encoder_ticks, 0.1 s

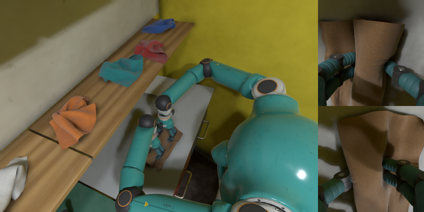R joints 82 54 -70 108 80 -84 -102, 441 -127 838, -1 3 -100, -99 10 1, 33, tips 0 -26 146, 12 23 147, -12 25 147. L joints 86 29 -67 91 -105 91 72, 457 -10 840, -1 -2 -100, 100 -8 -1, 38, tips 0 27 145, 12 -26 146, -12 -29 147. Torso joints 451. Base. Camera 173 393 1659, 34 -61 -71, -91 -42 -7
2983,2659,1251,3281,2962,1097,884,33,0,-26,146,12,23,147,-12,25,147,3027,2377,1290,3078,850,3089,2871,38,0,27,145,12,-26,146,-12,-29,147,451,0,0,2048

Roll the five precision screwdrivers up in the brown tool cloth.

2983,2658,1251,3281,2961,1097,884,18,0,-22,145,12,22,146,-12,22,146,3026,2376,1290,3076,849,3088,2872,23,0,21,144,12,-24,146,-12,-22,146,451,0,0,2048
